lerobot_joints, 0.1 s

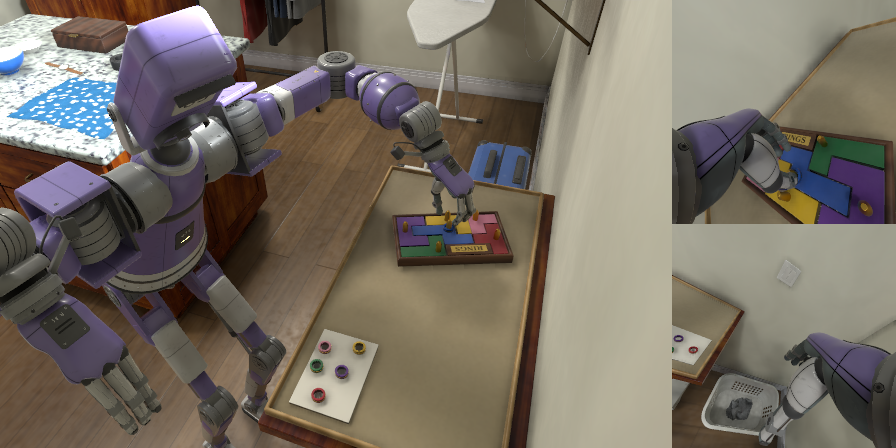R joints 120 87 -46 125 -86 98 -143, 378 -339 298, 0 0 -100, 100 0 0, 96, tips 15 -12 123, 21 106 124, 4 106 125, -13 107 122. L joints 134 91 -108 112 78 -53 18, 476 401 87, 0 0 -100, -99 12 0, 33, tips 15 -22 125, 24 -70 126, 7 -71 125, -10 -41 62. Torso joints 409. Base. Camera 818 -436 854, -47 58 -67, 81 59 -5
{"right_j1.pos": 119.9, "right_j2.pos": 87.4, "right_j3.pos": -46.2, "right_j4.pos": 125.1, "right_j5.pos": -86.1, "right_j6.pos": 98.1, "right_j7.pos": -142.6, "right_grip.pos": 100, "right_thumb_x.pos": 14.9, "right_thumb_y.pos": -12.0, "right_thumb_z.pos": 123.1, "right_index_x.pos": 21.1, "right_index_y.pos": 105.6, "right_index_z.pos": 124.2, "right_middle_x.pos": 3.9, "right_middle_y.pos": 106.3, "right_middle_z.pos": 125.3, "right_ring_x.pos": -12.6, "right_ring_y.pos": 106.7, "right_ring_z.pos": 121.6, "left_j1.pos": 134.4, "left_j2.pos": 90.8, "left_j3.pos": -108.1, "left_j4.pos": 112.0, "left_j5.pos": 78.1, "left_j6.pos": -52.9, "left_j7.pos": 18.3, "left_grip.pos": 35, "left_thumb_x.pos": 14.6, "left_thumb_y.pos": -22.4, "left_thumb_z.pos": 124.6, "left_index_x.pos": 24.0, "left_index_y.pos": -70.3, "left_index_z.pos": 125.6, "left_middle_x.pos": 6.6, "left_middle_y.pos": -70.9, "left_middle_z.pos": 125.2, "left_ring_x.pos": -10.3, "left_ring_y.pos": -41.5, "left_ring_z.pos": 62.0, "t1.pos": 409.0, "forward.pos": 0.0, "left.pos": 0.0, "turn_left.pos": 0.0}

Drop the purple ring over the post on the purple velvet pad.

{"right_j1.pos": 119.9, "right_j2.pos": 87.5, "right_j3.pos": -46.2, "right_j4.pos": 125.1, "right_j5.pos": -86.1, "right_j6.pos": 98.0, "right_j7.pos": -142.7, "right_grip.pos": 100, "right_thumb_x.pos": 14.9, "right_thumb_y.pos": -12.0, "right_thumb_z.pos": 123.1, "right_index_x.pos": 21.1, "right_index_y.pos": 105.6, "right_index_z.pos": 124.3, "right_middle_x.pos": 3.9, "right_middle_y.pos": 106.3, "right_middle_z.pos": 125.3, "right_ring_x.pos": -12.6, "right_ring_y.pos": 106.7, "right_ring_z.pos": 121.6, "left_j1.pos": 133.6, "left_j2.pos": 87.1, "left_j3.pos": -105.7, "left_j4.pos": 118.0, "left_j5.pos": 75.0, "left_j6.pos": -55.5, "left_j7.pos": 26.4, "left_grip.pos": 35, "left_thumb_x.pos": 14.8, "left_thumb_y.pos": -22.5, "left_thumb_z.pos": 124.6, "left_index_x.pos": 24.0, "left_index_y.pos": -70.4, "left_index_z.pos": 125.5, "left_middle_x.pos": 6.6, "left_middle_y.pos": -71.0, "left_middle_z.pos": 125.1, "left_ring_x.pos": -10.3, "left_ring_y.pos": -40.5, "left_ring_z.pos": 66.0, "t1.pos": 409.0, "forward.pos": -0.1, "left.pos": 0.1, "turn_left.pos": 0.0}
